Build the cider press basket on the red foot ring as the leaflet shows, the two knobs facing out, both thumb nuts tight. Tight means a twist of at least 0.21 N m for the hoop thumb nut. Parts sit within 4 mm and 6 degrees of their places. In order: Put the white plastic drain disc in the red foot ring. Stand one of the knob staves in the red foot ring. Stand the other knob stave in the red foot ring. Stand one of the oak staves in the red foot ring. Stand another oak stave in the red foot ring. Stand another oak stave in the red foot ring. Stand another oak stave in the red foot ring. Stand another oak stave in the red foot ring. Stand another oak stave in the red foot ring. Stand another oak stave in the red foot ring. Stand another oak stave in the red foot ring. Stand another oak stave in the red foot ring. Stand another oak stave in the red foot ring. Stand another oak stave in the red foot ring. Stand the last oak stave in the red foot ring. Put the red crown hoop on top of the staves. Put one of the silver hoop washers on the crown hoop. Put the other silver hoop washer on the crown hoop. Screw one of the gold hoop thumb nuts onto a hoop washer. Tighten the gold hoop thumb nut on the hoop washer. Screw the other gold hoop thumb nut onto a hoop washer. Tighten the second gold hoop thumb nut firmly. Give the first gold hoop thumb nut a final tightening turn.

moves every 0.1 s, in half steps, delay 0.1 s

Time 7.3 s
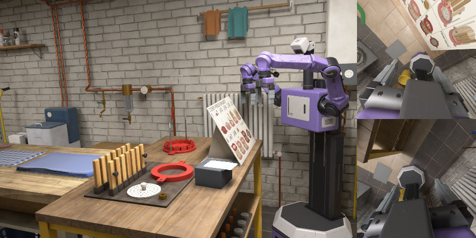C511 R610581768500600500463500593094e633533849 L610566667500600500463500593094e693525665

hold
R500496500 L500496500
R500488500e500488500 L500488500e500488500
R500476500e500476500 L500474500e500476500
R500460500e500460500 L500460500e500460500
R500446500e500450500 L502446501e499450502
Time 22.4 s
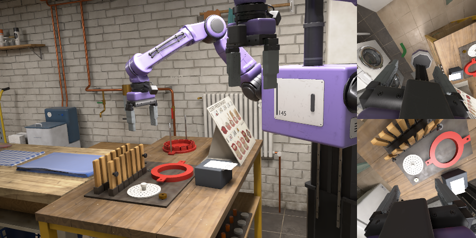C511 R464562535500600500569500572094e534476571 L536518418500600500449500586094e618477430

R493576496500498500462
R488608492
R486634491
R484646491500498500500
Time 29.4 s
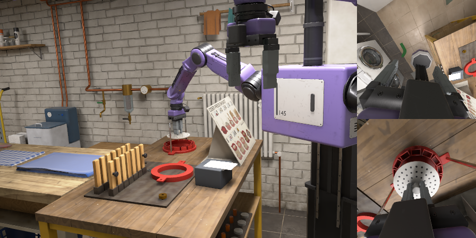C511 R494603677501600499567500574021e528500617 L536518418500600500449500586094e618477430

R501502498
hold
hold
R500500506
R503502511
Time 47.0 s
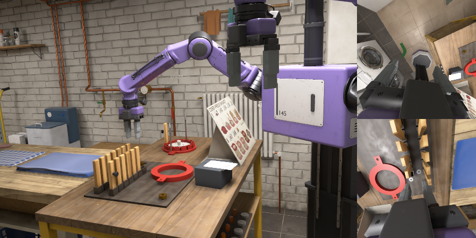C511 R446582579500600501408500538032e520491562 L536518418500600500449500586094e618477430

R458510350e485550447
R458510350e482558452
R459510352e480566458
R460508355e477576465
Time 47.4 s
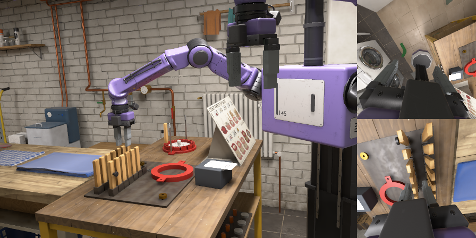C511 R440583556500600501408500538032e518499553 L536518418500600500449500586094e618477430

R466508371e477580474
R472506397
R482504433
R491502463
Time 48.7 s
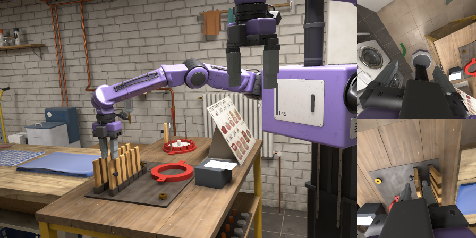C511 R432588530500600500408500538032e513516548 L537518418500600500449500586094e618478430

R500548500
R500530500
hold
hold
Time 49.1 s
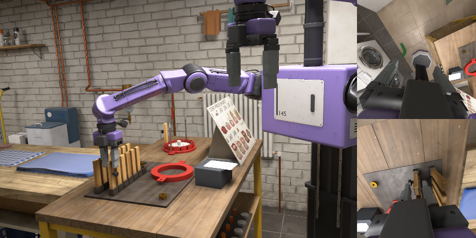C511 R432596530500600500408500538032e512520548 L536518418500600500449500586094e618478430

hold
hold
R500498500500500500468
hold
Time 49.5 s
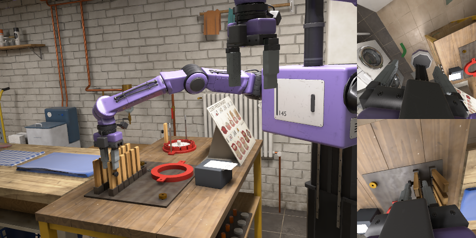C511 R432596530500600500408500538032e512521548 L536518418500600500449500586094e618478430

hold
R500500500
R500492500
R500476500
R500446500
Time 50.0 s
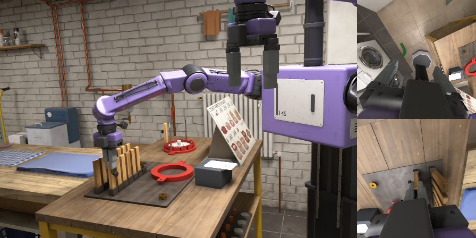C511 R432596530500600500408500538011e512521548 L536518418500600500449500586094e618478430

R500412500
R502382501
R502362501
R503354503
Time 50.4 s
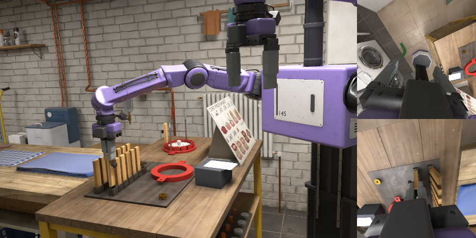C511 R432585530500600500408500538011e513515548 L536518418500600500449500586094e618478430

R503352505
R503358522
R506370548
R510394581e517436533
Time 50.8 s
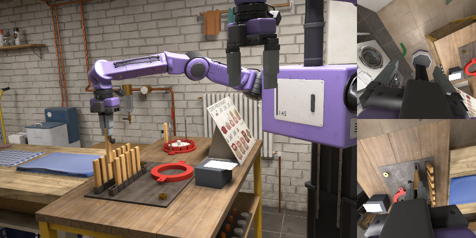C511 R432562531499600500408500538011e514508552 L536518418500600500449500586094e618478430

R515426612e526422536
R519456632e531422539
R519476645e530430545
R520486647e526442548
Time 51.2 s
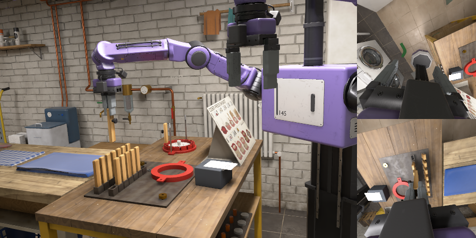C511 R434548545500600500408500538011e517498557 L536518418500600500449500586094e618477430

R522490648e523450552
R527492645e525454552
R535492646e527456553
R543490642e529458553
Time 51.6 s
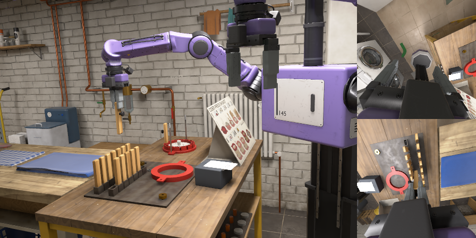C511 R437547568500600500408500538011e521489565 L536518418500600500449500586094e618477430

R549490642e532460552
R552490639e532464552
R555492637e531468554
R559492637e533470555
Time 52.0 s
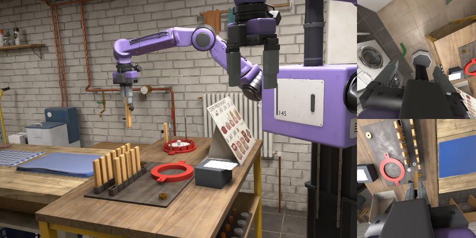C511 R444545591499600500408500538011e526482574 L536518418500600500449500586094e618477430

R564490634e535472553
R572490630e538472552
R577490626e541472549
R582492623e542474545
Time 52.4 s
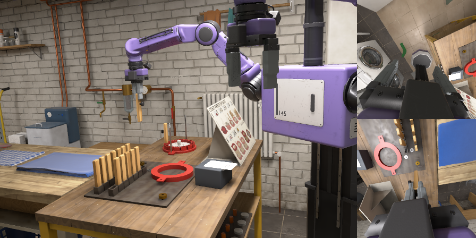C511 R454544612500600500408500538011e532477582 L536518418500600500449500586094e618477430

R587492620e533480527
R590492619e520488511
R591490617e506496496
R594490614e498500493
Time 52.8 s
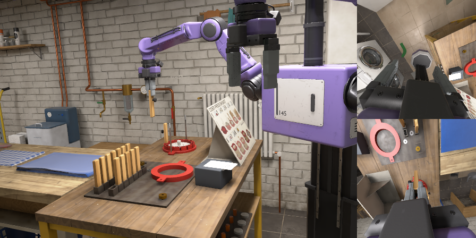C511 R467543631500600500408500538011e538474588 L537518418500600500449500586094e618477430

R600494608e497500495
R606506603500500500500e497502501
R610520596e492504504
R609536592e493506515
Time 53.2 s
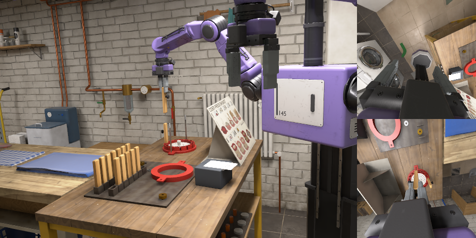C511 R482542648500600499408500538011e538474587 L536518418500600500449500586094e618477430

R607552585e495508523
R603568577e488516525
R598578569e486518531
R586574559e488518532
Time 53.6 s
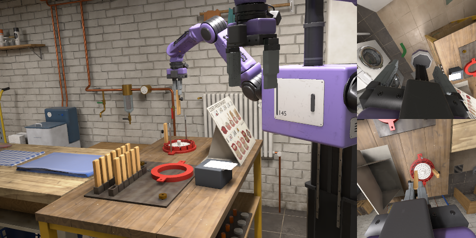C511 R499549662499600499407500538011e537475590 L536518418500600500449500586094e618477430

R566560544
R543540529
R524520516
hold
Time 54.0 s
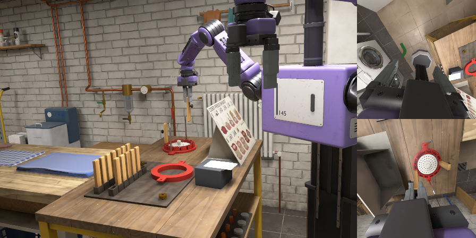C511 R511559670500600499407500538011e536477595 L536518418500600500449500586094e618477430

R504502501
hold
hold
hold
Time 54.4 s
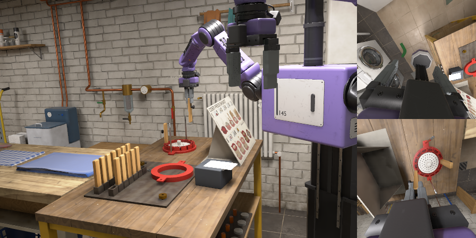C511 R512560671500600500407500538011e536477596 L536518418500600500449500586094e618477430

R501512498
R501526498
R501556498
R500582500503500499500
R500606500e472534522
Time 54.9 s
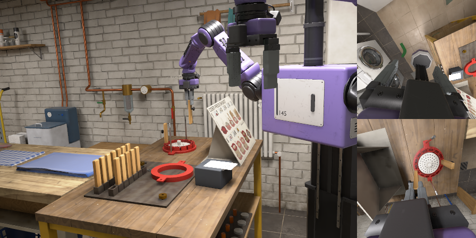C511 R512564671500600499408500538011e535478597 L537518418500600500449500586094e618477430

R502620501e468540528
R500614500e471540531
R501600498e478536531
R503580499e483530526
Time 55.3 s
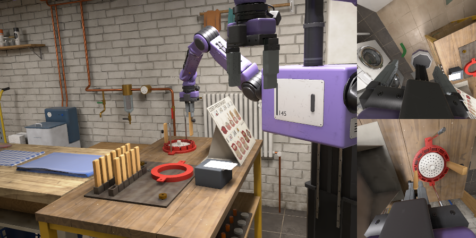C511 R512581671501600500408500538011e531484601 L536518418500600500449500586094e618477430

R503562499
R501548498
R500536500
R500524500
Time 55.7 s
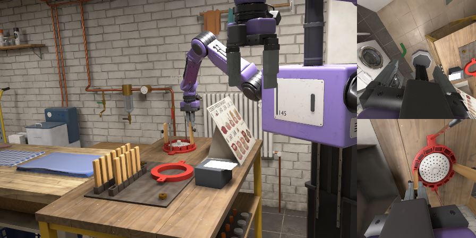C511 R512593671500600500408500538011e528488605 L536518418500600500449500586094e618477430

hold
hold
hold
hold
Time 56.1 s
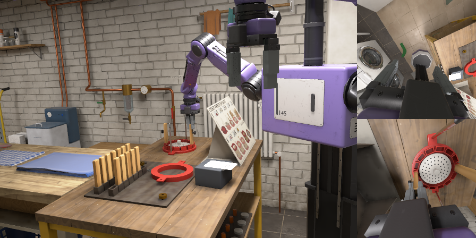C511 R512595671500600501407500538011e528489606 L537518418500600500449500586094e618477430

hold
R500502500500500500521
hold
R500502500
hold
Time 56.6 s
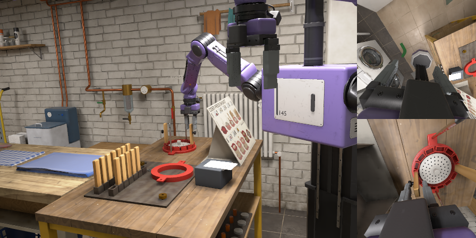C511 R512596671500600501408500538032e528489606 L536518418500600500449500586094e618477430

R500490500
R500476500
R500446500
R499412497
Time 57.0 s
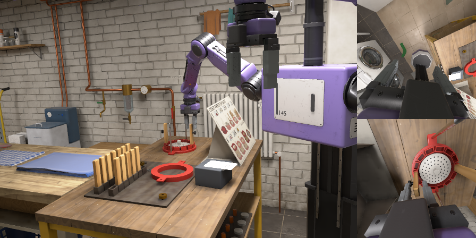C511 R512595671500600501408500538032e528489606 L536518418500600500449500586094e618477430

R478398484e511464453
R445410463e501472444
R412436440e485488441
R389462427e478498443
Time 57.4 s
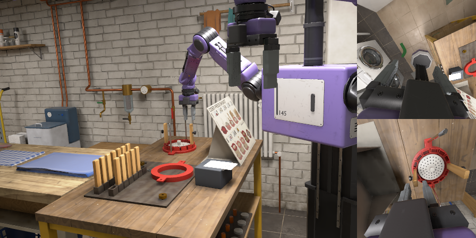C511 R509581669500600501408499538032e530484599 L537518418500600500449500586094e618477430

R381480418498500499500e475506446
R379490413e474512450
R385496406e474516450
R386498403e474518450
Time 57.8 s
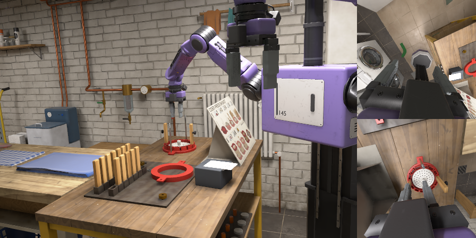C511 R492576657500600501408500538032e527484590 L536518418500600500449500586094e618477430

R392502398e474520450
R394506392e476520450
R399510388e476522450
R402512387e478524451
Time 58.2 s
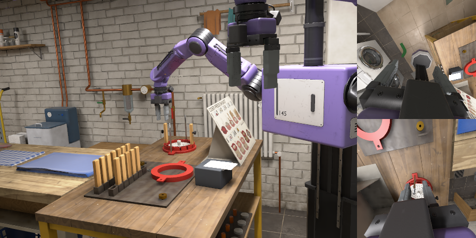C511 R474576642500600501408500538032e522487582 L537518418500600500449500586094e618477430

R408514382e478526451
R413514380e480530452
R416514376e482530452
R418514375e482534452
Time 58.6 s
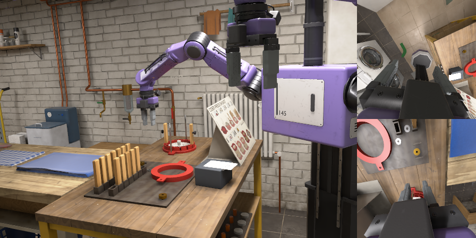C511 R459578624500600501408500538032e519491574 L536518418500600500449500586094e618477430

R423512372e483534455
R426512369e483536455
R431512367e485538455
R436512366e486540458
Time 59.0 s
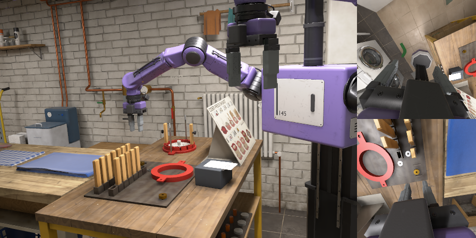C511 R446580604500600501408500538032e516496567 L536518418500600500449500586094e618477430

R440514365e487542462
R444514367e486546464
R454516382e484546472
R465520413e488542479
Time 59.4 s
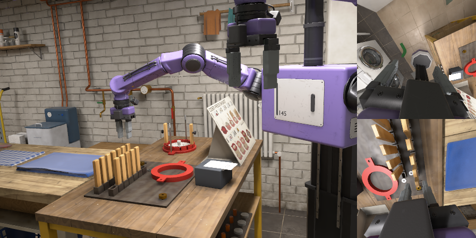C511 R436582583500600501408500538032e514503560 L536518418500600500449500586094e618477430

R479520447
R490514474
hold
hold
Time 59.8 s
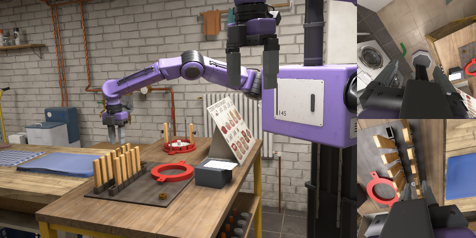C511 R432585572500600501408500538032e512509558 L536518418500600500449500586094e618477430

hold
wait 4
R501498503
hold
hold
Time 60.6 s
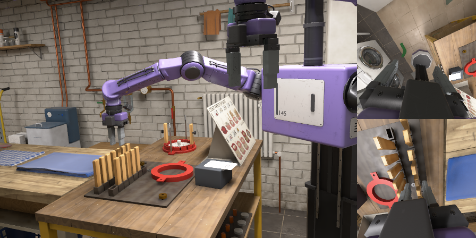C511 R432585572500600500408500538032e512509558 L536518418500600500449500586094e618477430

hold
R500510500
R500522500
R500542500
R500554500
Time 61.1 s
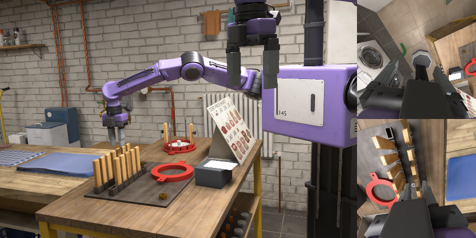C511 R432587572500600500408500538032e512509558 L537518418500600500449500586094e618477430

R500554500
R500546500
R501528498
hold
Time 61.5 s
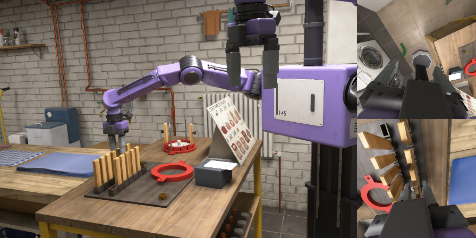C511 R432595572500600500408500538032e510513558 L536518418500600500449500586094e618477430

hold
hold
R500500500
R500500500500500500468
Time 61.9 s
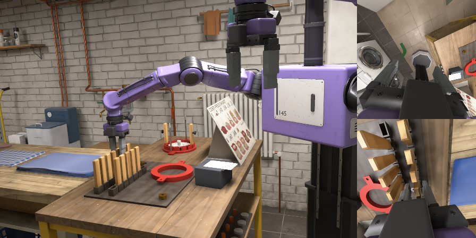C511 R432596572500600500408500538032e510514558 L537518418500600500449500586094e618477430

hold
hold
hold
R500490500
R500476500
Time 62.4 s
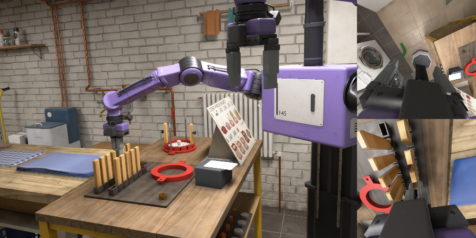C511 R432596572500600500408500538011e510514558 L536518418500600500449500586094e618477430

R500446500
R500410500
R502380501e519446506
R502360501e520444509
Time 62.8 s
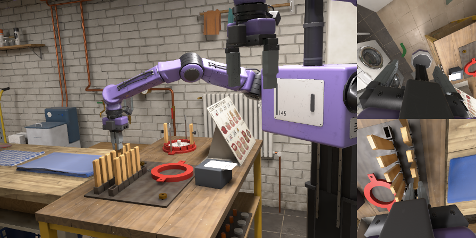C511 R432588572500600500408500538011e511510558 L536518418500600500449500586094e618477430

R503354503e521446513
R504352508e519450521
R511360525498498499500e520448529
R520374550498494499500
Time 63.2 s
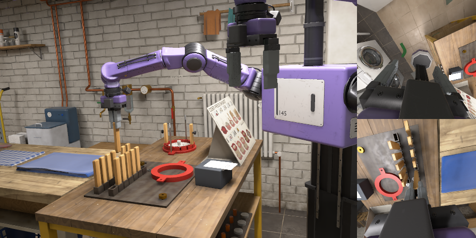C511 R432565572500600500408500538011e514501560 L536518418500600500449500586094e618477430

R533398582500490500500
R545430609500488500500
R554458627501486498500
R558476634501484498500e527456540
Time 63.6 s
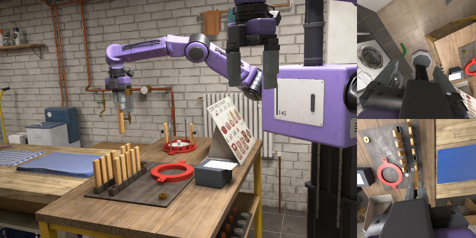C511 R437549584499600500406499533011e518493565 L536518418500600500449500586094e618477430

R557484636501484498500e524464543
R557488638500484500500e523470545
R557488638500484500500
R559488638500484500500
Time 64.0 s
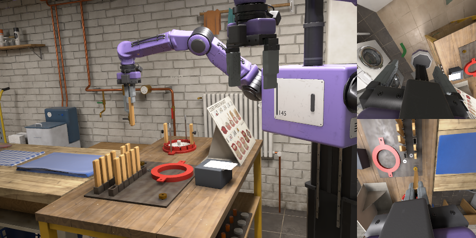C511 R446547606500600499403500525011e523486572 L536518418500600500449500586094e618477430

R559488638502484501500
R559492638502484501500
R559494638503484499500
R559498638503484499500e512502569
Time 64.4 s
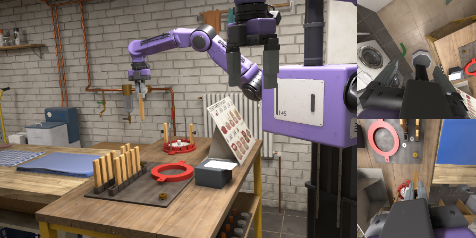C511 R455545627499600499401500516011e526483582 L536518418500600500449500586094e618477430

R557504636500484500500e510510573
R557514636500484500500e508516574
R556528633500482500500
R555544631502482501500
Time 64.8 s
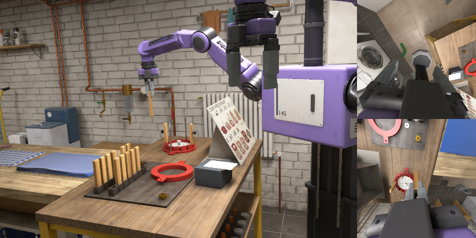C511 R464546649500600499400500507011e528484594 L536518418500600500449500586094e618477430

R552558626502484501500
R548566618502484501500
R542564604502486501500
R533552580
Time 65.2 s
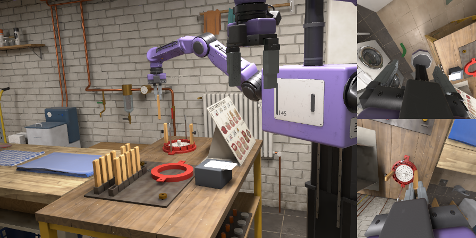C511 R472554668500600499400500498011e529489607 L536518418500600500449500586094e618477430

R523536553502494501500
hold
hold
hold
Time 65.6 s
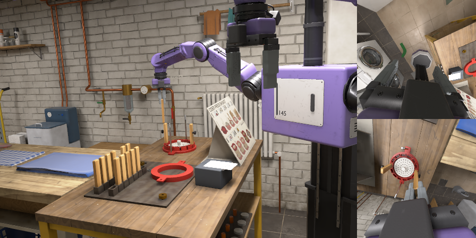C511 R476560677500600500400500495011e530494614 L536518418500600500449500586094e618477430

hold
hold
hold
R502510501
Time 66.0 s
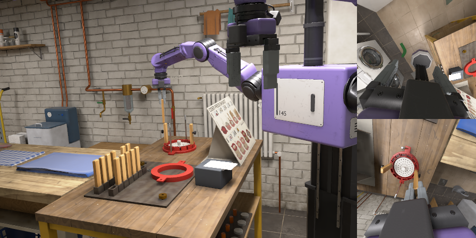C511 R476560677500600500400500494011e530494614 L536518418500600500449500586094e618477430

R503526499
R503556499
R501582498e482522498
R500608500
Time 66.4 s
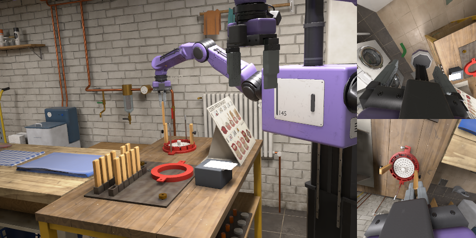C511 R476565677500600500400500495011e530494614 L537518418500600500449500586094e618477430

R500618500502498501500
R500616500
R500600500
R502580501
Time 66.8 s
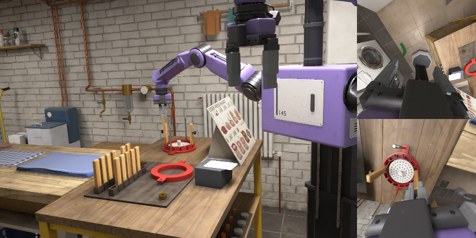C511 R476583677500600500400500494011e526500615 L536518418500600500449500586094e618477430

R500560500
R501548498
R500536500
R503524499
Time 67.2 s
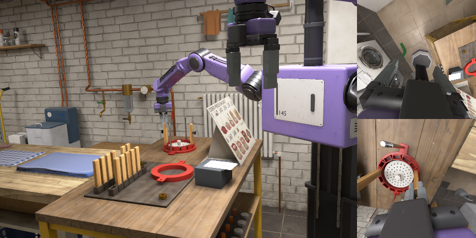C511 R476593677500600501400500494011e525505616 L536518418500600500449500586094e618477430

R500512500
hold
hold
hold
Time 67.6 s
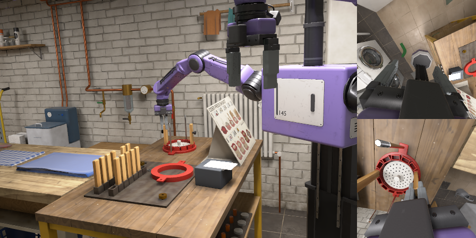C511 R476595677499600501400500494011e524506617 L536518418500600500449500586094e618477430

hold
R500502500500500500521
hold
hold
hold
